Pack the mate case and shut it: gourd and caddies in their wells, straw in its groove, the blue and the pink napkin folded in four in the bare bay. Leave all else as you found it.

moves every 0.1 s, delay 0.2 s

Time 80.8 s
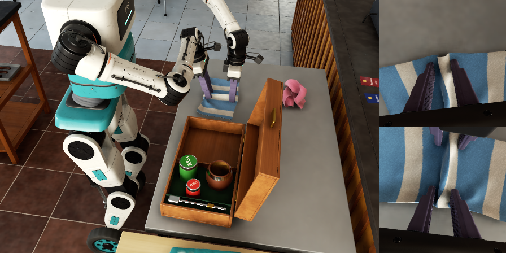C544 R524742549529595494482500402026e491679479 L546743544501600500481500402028e511649606

R499505499500500500490 L499505500500500500491
R499505499500500501490 L499504500500500500491
R499505499500500501492 L499504501500500501494
R499505499500500501492 L500505501500500501494
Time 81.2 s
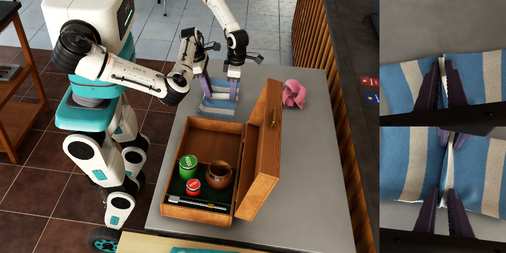C544 R524742549530595495482500402017e491679479 L546743544501600500481500402011e511649606

R499505500500500501492
hold
hold
R499505499500500501495
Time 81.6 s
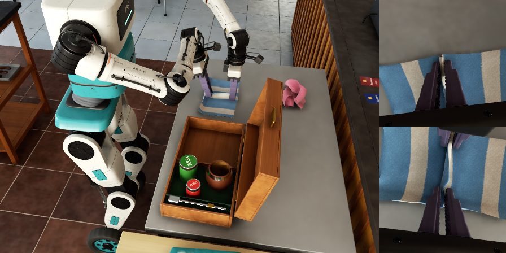C544 R524742549530595495482500402009e491679479 L546743544500600500481500402008e511649606

hold
R499505499
hold
hold
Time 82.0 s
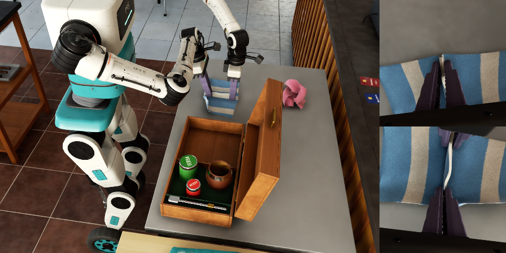C544 R524742549530595495482500402003e491679479 L546743544500600500481500402008e511649606

hold
hold
R499490498e504492498 L500488501500499500500
R499473498500498501500 L500470501500497500500
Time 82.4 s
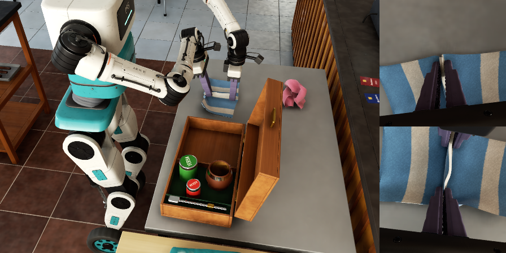C544 R524742549530595495482500402003e491679479 L546743544500600500481500402008e511649606

R499457498500494500500 L501454502500494500500
R498450496500492500500 L501449503500492501500
R499448493500491500500e513473490 L501447501500490501500
R498451489499489501500e515464485 L500449498501489500500
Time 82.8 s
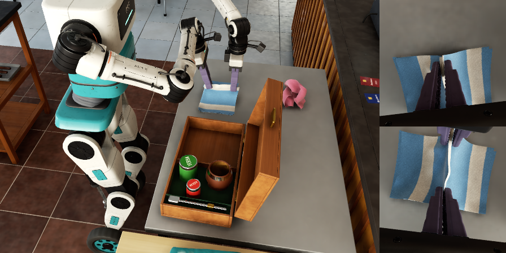C544 R523728548530595497488500401003e493675477 L546728545500600500487500401008e511643608

R498460483498487500500e514459477 L497460492500487500500
R498471478498485500500e509467471 L496472488499485500500
R499480473498483500500e503480467 L496481486498484500500
R499485470498482500500 L495485485498483500500
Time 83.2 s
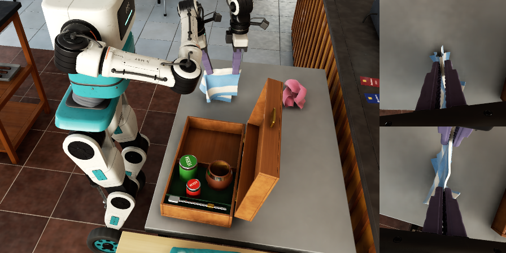C544 R522709542531595501506499400003e499660470 L546709543501600499506499400008e510633610

R499488468497482500500 L495487483498482499500
R499489467497483500500 L494489482497482499500
R499490467497483499500 L493490481497482499500
R499490466497482499500 L494491480498482499500
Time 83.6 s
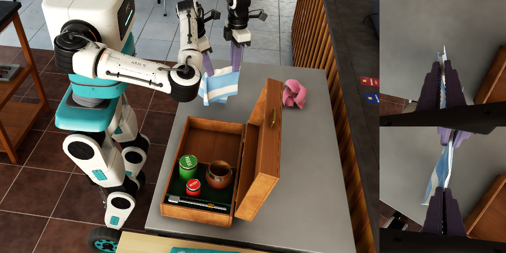C544 R522702529530595506532496405003e500654453 L544702536503600496532496405008e510629607

R499491465497482500500 L494492478498482500500
R500492465497482499500 L494493477497482500500
R502494464497482498500 L494494475497483498500
R503495462497483498500 L494495473497483497500
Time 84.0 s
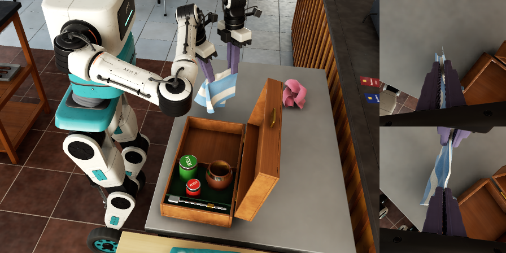C544 R522698514530595511556492418003e494651436 L541698527505600494557492418007e511627602

R503498458497483497500 L494496469497483496500
R505499457497482496500 L494497467497483495500
R505500457497482496500 L493499466497482495500
R506501457497483495500 L493501465497482496500e498493466
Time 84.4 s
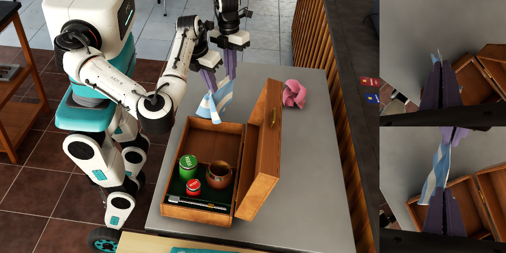C544 R524696497531594515576486436003e484650419 L539696514512599491575485436002e512624594

R506502457497483495500 L494502464497483496500
R506502457496483495500 L494501465497483495500
R506502458496483495500 L494502466497483495500
R507505460497483496500 L496506469497483496500
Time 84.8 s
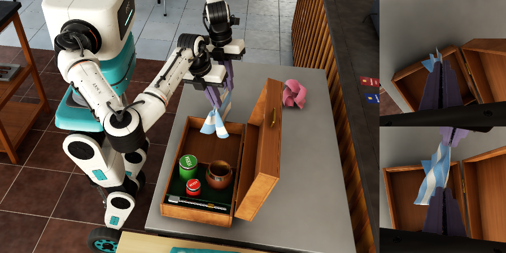C544 R526697478533592519588477459003e467650404 L536697499521597492588478459002e511622580

R510517467498487497500 L502517474498487496500
R513529477498492498500 L506528481499492497500
R508530488498496498500 L505530491499497498500
R500526497499499498500 L500526499
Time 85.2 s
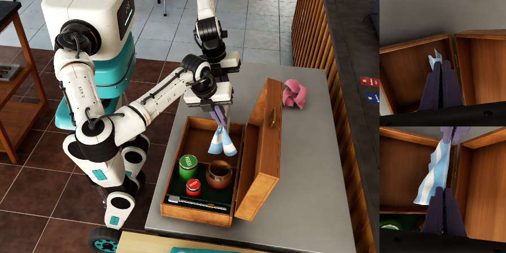C544 R530702462533591524593471479002e453650396 L536702486528596494593471479002e508623565

R496523501499500498500 L495524501499501498500e507536505
R492524501499501497500e497501501 L491525503499501497500e508571512
R485527503499501496500e484506496 L486528506499500496500e500588512
R478527505499500495500 L481528507499499495500e489582509
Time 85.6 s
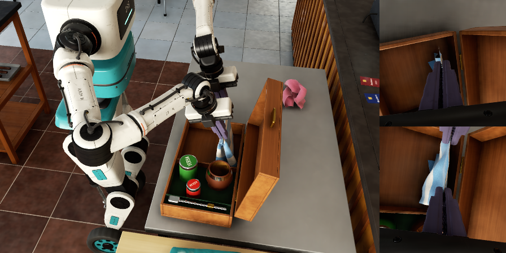C544 R531713461535591523593468482002e450652396 L535713484531595493593468481002e509633562

R475527505499500494500 L478527507499499494500e482569506
R475527505499500495500 L477527507500500494500e479557504
R476526505499500496500 L477526507500500495500e478546504
R478524504499500497500 L478525506500500496500e479538504
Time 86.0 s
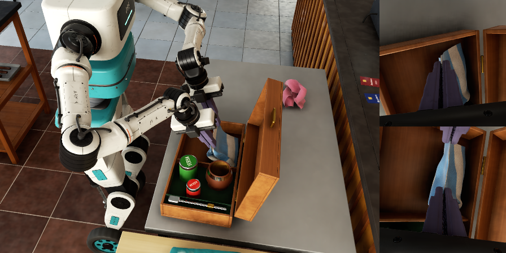C544 R521725463542588522590461482002e443655394 L526725486537592492591462482002e505668567

R478523504499500498500 L479524506500500497500e479533503
R483519503499500499500 L484519504500500498500e483524503
R492509501 L492509502
R498502500500500500500
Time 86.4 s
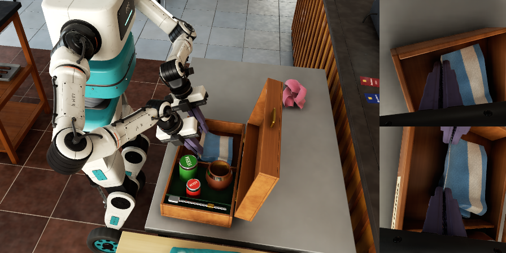C544 R512735465546586521588457482002e437656393 L516735489542590491588457482002e496686568

hold
L500500501
R500500499500500500507 L500500501501500500508
R500500499500501500500
R500499499500501500517 L500499500500500500518
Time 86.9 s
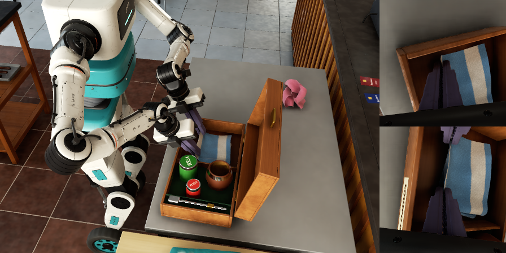C544 R510737465547586521588456482002e436657393 L515737489543590491588457482002e494688569

R500499499499500500500
R499495500 L499495501
R496488499 L497487503
R494478496501500502512 L496477506501499502511
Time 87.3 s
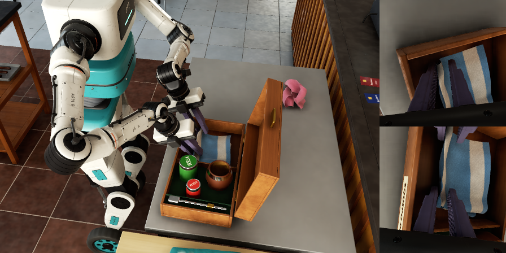C544 R510736464547586520588456482019e436657393 L515736489543590491588457482020e494688569

R493468493502500508500 L496468509502499508500
R494461492502500513517 L497461512503500513517
R495458495503500516500 L499459517503500516500e517476501
R499461505504502515509 L504463524502499515509e519476510
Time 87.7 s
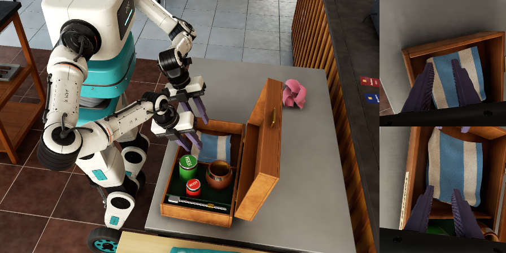C544 R508725462540589522591463481042e433651392 L514725492535593493591464482042e496685569

R507470520504508512500 L511472534500497512500e519479528
R514480533502513510507 L516482541498496509507e520478545
R518487542501515508500 L519490545497495508500e516479554
R520491545501515507508 L520494546496495508507e510480557
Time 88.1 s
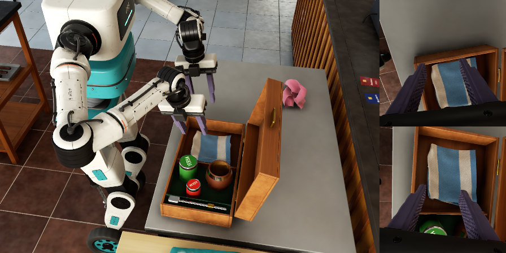C544 R509710467524594524595483472064e441650393 L516710504516598494597483484064e504676574

R522492545501515506500 L520495546496495507500e504482556
R524493545501516506507 L521495546496495507507
R526495545502516506500e548500540 L522496545496495507500
R529496543502515505505 L523498545497495506505
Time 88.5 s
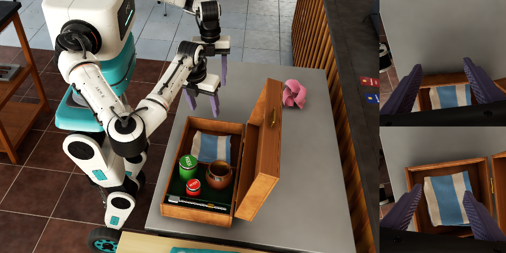C544 R518706486518596520587494451079e468656405 L525707525507599489599493492078e508667599

R532497540502515502500 L525499544497494504500
R535498538501515499504 L528499543497492501503
R537500537501514498500 L529500543497492500500
R540501535501514498504 L530501543497492499504
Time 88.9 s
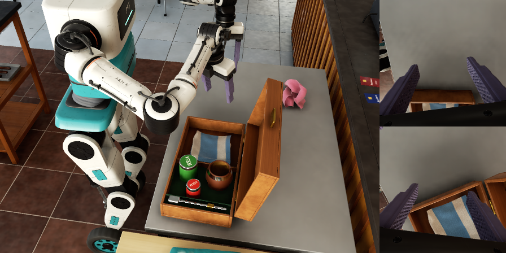C544 R531704505517597518573500432088e487655424 L535706544500599483600500501086e503666616

R542501533501514498500 L531502541497491499500
R542502533502514497504 L531502541497491499503
R542503532502513497500 L532502541497492499500
R540502530501513497503 L532502541497492499504
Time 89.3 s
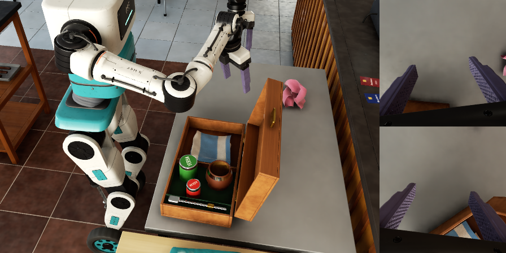C544 R547705521521597515557500418096e497655444 L548707563503598478599500514093e497665628

R536502527501512498500 L532502541497492499500
R527502520501508498500 L530502539497492499503
R514500509501504498500 L527502535497493499500
L520500526498494499500
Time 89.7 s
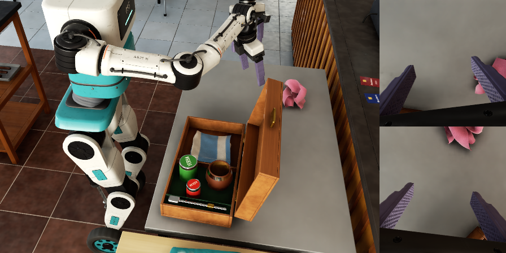C544 R563706534525596512541500409099e501652464 L562708581507596474597500525100e494663634

L510499512
hold
hold
hold
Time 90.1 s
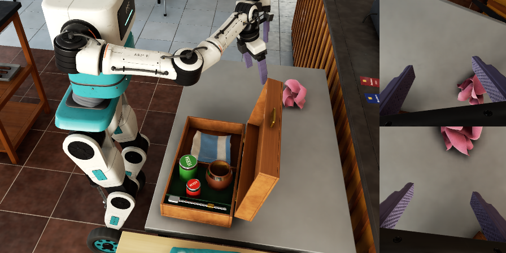C544 R565706535527596512539500408099e501652468 L569708591509595471595501532100e494662635

L500501500
R505505502501501497485
R512515505505504491500
R518522507509506487470e496519484
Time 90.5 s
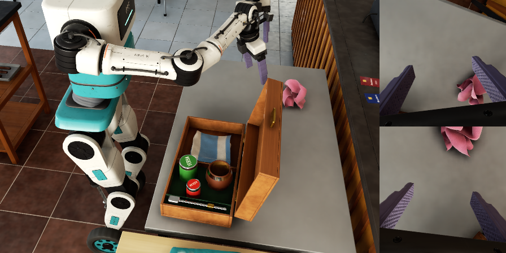C544 R565706535528595512539500408099e501652468 L569708590509596472595500532100e494662635

R520525507510506485500
R519524507510506485483
R519524508510507485500
R519523507510507484484
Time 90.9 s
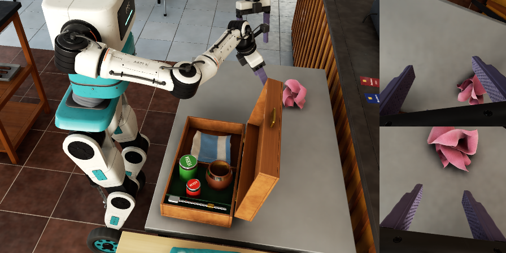C544 R573715538546586520531505405059e500659463 L569708590509596472595500532100e494662635

R519523507510506484500
R519522507509505486493
R519523508507504489500
R521524508504503493500
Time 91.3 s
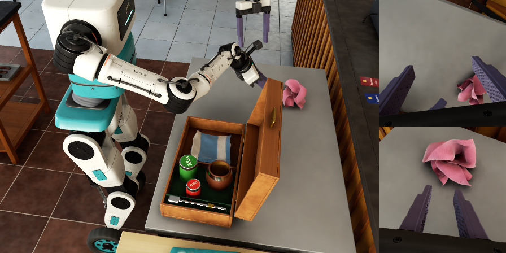C544 R581726541566570526524513404032e495671461 L569708590509596472595500532100e494662635

R523526508502502497500
R521523507
R516515505
R510508502500500500488
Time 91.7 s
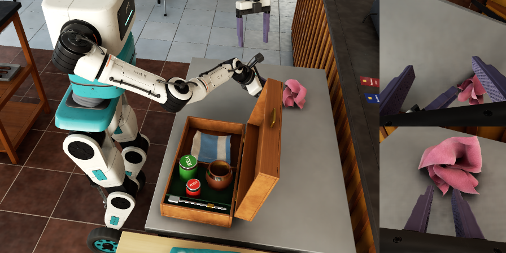C544 R590736545573563528522517404032e492678470 L569708590509596472595500532100e494662635

hold
R501501500500500500478
hold
R500501500500500500492
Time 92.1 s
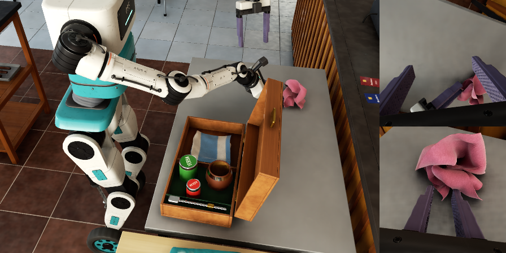C544 R594740546573563528522517404028e492677478 L569708590509596472595500532100e494662635

R500501500500501500495
hold
hold
R498484500499498501500e505491488 L491495501495504499497
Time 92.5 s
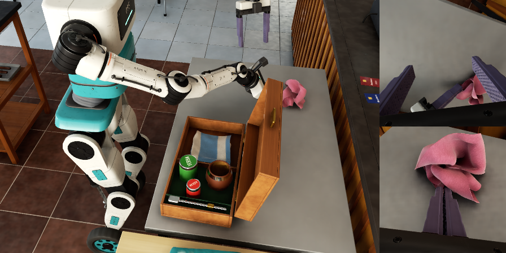C544 R594740546573563527521517404002e492678478 L569708590509596472595500532100e494662635

R497467500498495501500e510483479 L481489502489509499496
R494458498495491503500 L477486503487511499500
R490456498493487505500 L477486502486511499500
R489454497492485505500 L477487502486510499500
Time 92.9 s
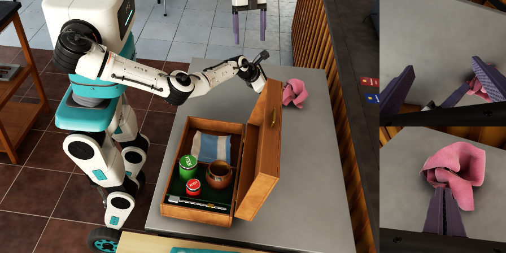C544 R593731546571564529526515405002e494674474 L563705591508592462597502524100e490662639

R488453498491484505500 L477486502487510499496
R487452498491484506500 L477486502487511499500
R487453497492484506500 L477486503486511499500
R485455496492484506500e506466495 L477486504486510499500
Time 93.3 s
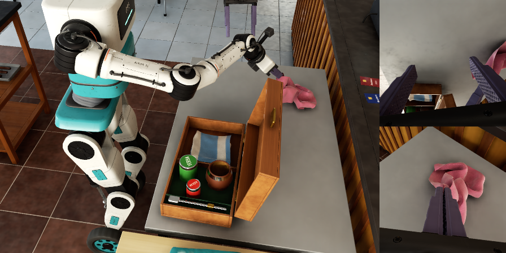C544 R588711545559573535545506411002e499662465 L553699592503582443600502508092e482663646

R482456497491484506500 L478487503488509499500
R480456496491485505500 L487492501493506500500
R478458495492485505500 L496497500497502500497
R476460494492485506500
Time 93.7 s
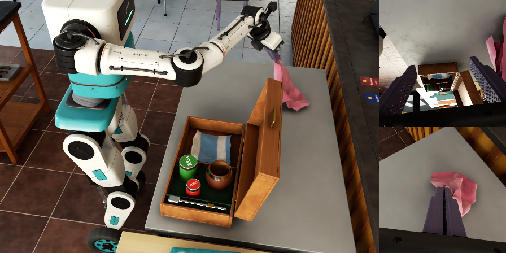C544 R581691543544582537565500424002e501648462 L544693593496570429600500493092e475664651

R473462494492485506500
R470463494491484505500
R468464493491484505500
R467465492492485506500
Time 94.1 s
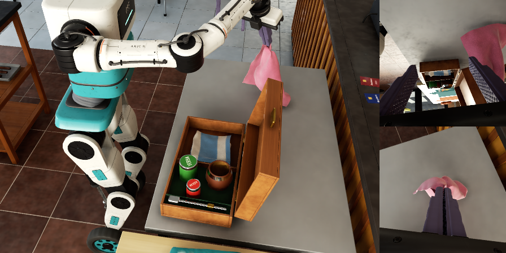C544 R570674540530589535580497441002e502637463 L544693593495569428600500493089e475664651

R465466492492485506500e496473505
R465466492491485506500
R465466491491485505500
R468469492492486505500
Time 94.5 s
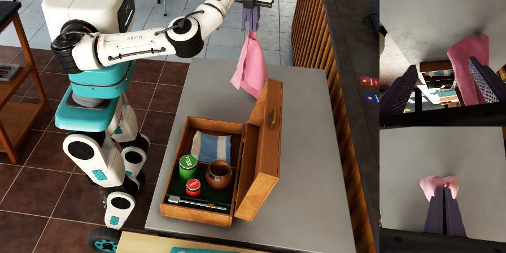C544 R555659537515595529592497461002e500626464 L544693593495569428600500493089e475664651

R473474493493488505500
R484484496496493503500
hold
hold
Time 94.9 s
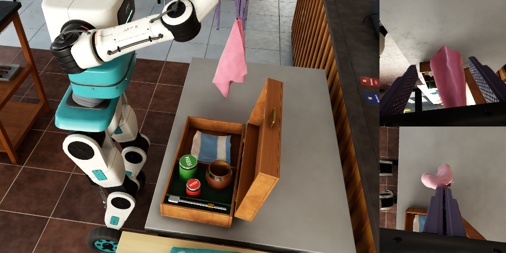C544 R542646533504598520598500480002e498616468 L544693593495569428600500493089e475664651

hold
hold
hold
R500500500
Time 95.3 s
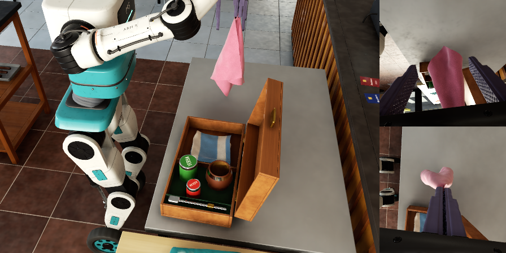C544 R542646533504598520598500481002e498615469 L544693593495569428600500493089e475664651

hold
hold
hold
hold
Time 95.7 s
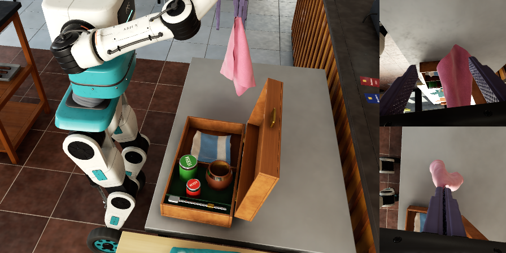C544 R542646533504598520598500481002e498615469 L544693593495569428600500493089e475664651

hold
hold
hold
hold
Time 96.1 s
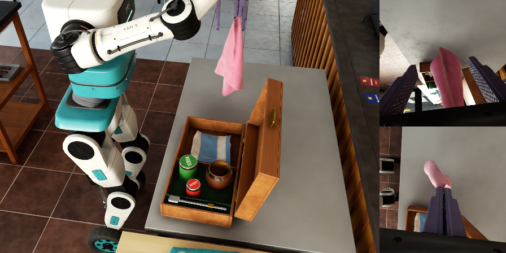C544 R542646533504598520598500481002e498615469 L544693593495569428600500493089e475664651

hold
hold
hold
hold
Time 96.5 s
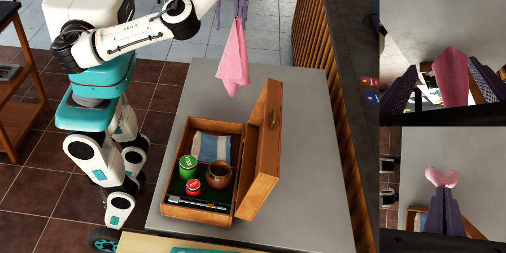C544 R542646533504598520598500481002e498615469 L544693593495569428600500493089e475664651

hold
hold
hold
hold
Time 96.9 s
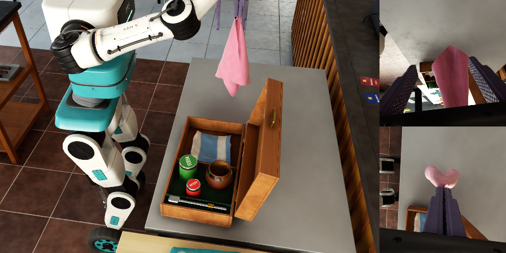C544 R542646533504598520598500481002e498615469 L544693593495569428600500493089e475664651

hold
hold
hold
hold
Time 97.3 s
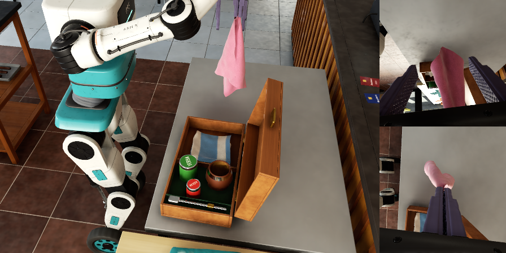C544 R542646533504598520598500481002e498615469 L544693593495569428600500493089e475664651

hold
hold
hold
hold
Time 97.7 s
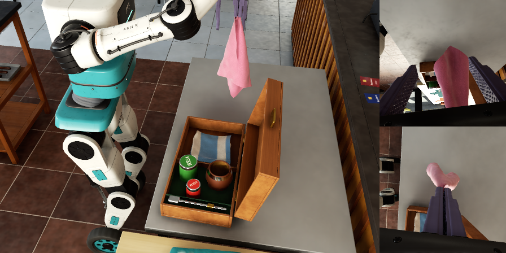C544 R542646533504598520598500481002e498615469 L544693593495569428600500493089e475664651

hold
hold
hold
hold
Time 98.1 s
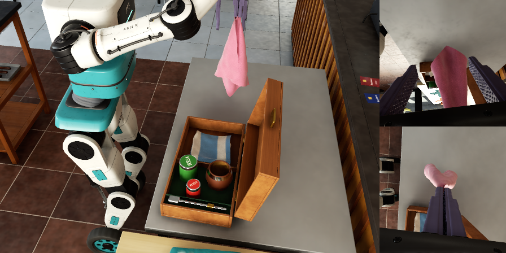C544 R542646533504598520598500481002e498615469 L544693593495569428600500493089e475664651

hold
hold
hold
hold
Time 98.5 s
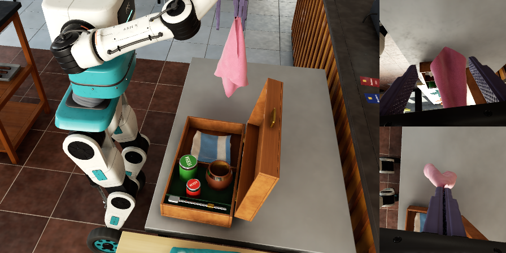C544 R542646533504598520598500481002e498615469 L544693593495569428600500493089e475664651

hold
hold
hold
hold
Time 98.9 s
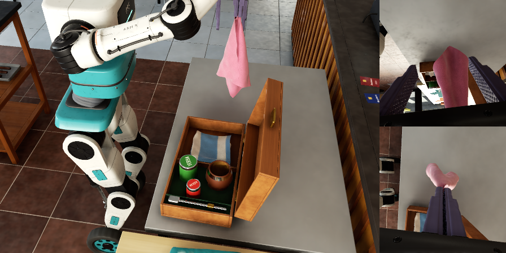C544 R542646533504598520598500481002e498615469 L544693593495569428600500493089e475664651

hold
hold
hold
hold
